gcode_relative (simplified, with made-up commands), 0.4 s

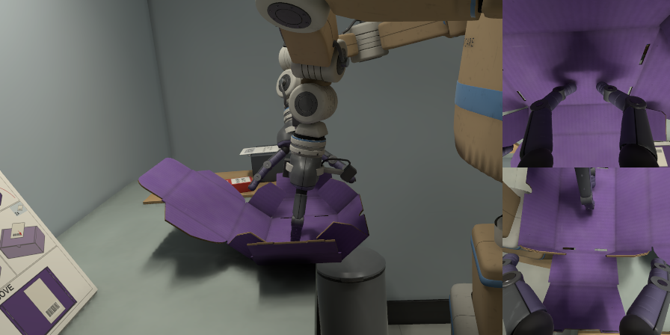R 410 -104 57, -10 53 -84, 98 18 0, 126, tips 0 -102 126, 0 102 129. L 391 38 19, 21 4 -98, -18 98 0, 30, tips 0 24 146, 0 -23 146. Base. Camera 175 809 344, 34 -91 -24, -94 -32 -11

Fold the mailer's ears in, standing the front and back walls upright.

T1 G91 G1 X0.9 Y1.1 Z-33.6 A1.4 B-0.7 C0.2 S126.1
T2 G91 G1 X0.2 Y0.0 Z-5.1 A0.0 B0.0 C0.0 S30.6
T2 M100 (thumb) 0.0 -1.1 -0.3
